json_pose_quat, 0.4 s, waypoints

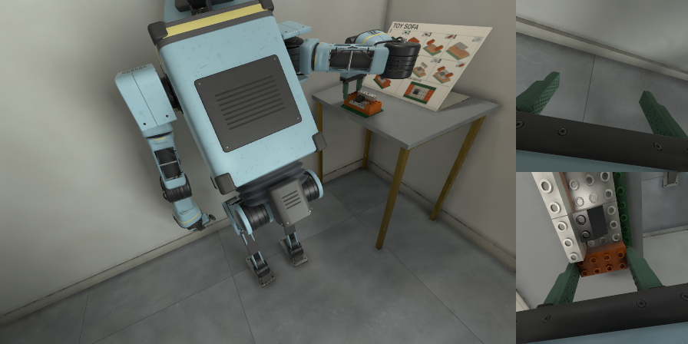R 119 -580 771, 0 0 -100, 2 100 0, 62. L 291 286 236, 49 -22 -84, -8 -97 21, 110. Base. Camera -682 204 1251, 74 -23 -63, -43 -89 -18
{"right": {"position": [0.119, -0.580, 0.771], "rotation": [0.001, 0.011, 1.000, 0.001], "gripper": 0.062}, "left": {"position": [0.291, 0.286, 0.236], "rotation": [0.115, 0.959, -0.010, 0.258], "gripper": 0.110}, "base": [0.000, 0.000, 0.000]}

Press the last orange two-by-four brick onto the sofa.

{"right": {"position": [0.119, -0.580, 0.759], "gripper": 0.053}}
